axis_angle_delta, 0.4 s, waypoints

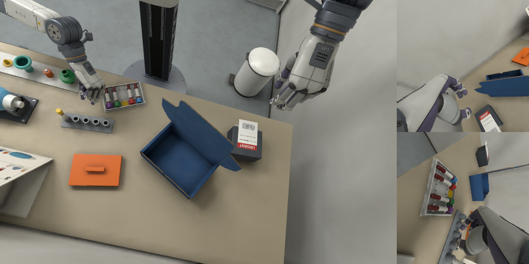R 457 -100 872, 55 -22 -80, 21 97 -12, 10, tips 15 29 124, 15 65 125, 7 44 74, -10 40 66, -22 39 60. L 459 424 1215, 0 0 -100, -100 0 0, 30, tips 15 -24 124, 24 -69 125, 7 -70 125, -10 -40 66, -21 -39 60. Camera 745 222 1612, -34 10 -93, -20 96 18

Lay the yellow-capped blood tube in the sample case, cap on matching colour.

right position: 4.1 -4.7 -1.1; rotation: 0.03 -0.91 -0.42 22.0; gripper: 1.0; thumb: 0.0 0.0 0.0; index: -0.1 0.0 0.0; middle: 0.0 0.0 0.0; ring: 0.0 0.1 -0.1; little: 0.0 0.0 0.0
left position: 0.0 0.0 0.0; thumb: 0.0 0.0 -0.1; index: 0.0 0.1 0.0; middle: 0.0 0.0 0.0; ring: 0.0 0.0 0.0; little: 0.0 0.0 -0.1
